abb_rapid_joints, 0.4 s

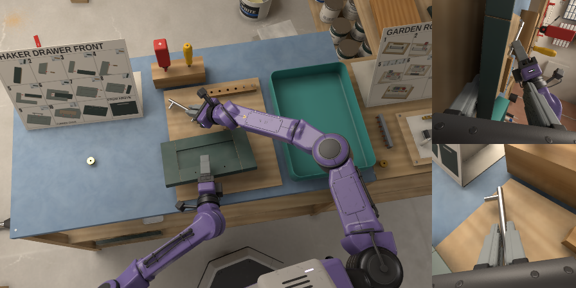R joints 86 16 65 59 89 20 3, 726 -21 905, 58 47 -66, 63 -78 0, 11. L joints 33 33 108 120 -44 76 143, 507 2 948, 90 -27 -34, 34 -5 94, 63. Torso joints 795. Base. Camera 190 80 2066, 32 -11 -94, -35 -94 0
T_ROB_R: MoveAbsJ [85.9,15.9,64.9,58.8,89.1,19.9,2.9], vmax, fine, tool0;
T_ROB_R: g_MoveTo 11.0;
T_ROB_L: MoveAbsJ [33.1,32.6,107.9,120.0,-44.0,76.1,143.0], vmax, fine, tool0;
T_ROB_L: g_MoveTo 63.4;
Set_torso [795.1];
Set_base [0.0,0.0,0.0];

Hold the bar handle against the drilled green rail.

T_ROB_R: MoveAbsJ [101.8,27.7,58.0,87.5,54.1,22.2,36.2], vmax, fine, tool0;
T_ROB_R: g_MoveTo 0.0;
T_ROB_L: MoveAbsJ [33.1,32.5,107.9,120.0,-44.0,76.3,142.9], vmax, fine, tool0;
T_ROB_L: g_MoveTo 63.0;
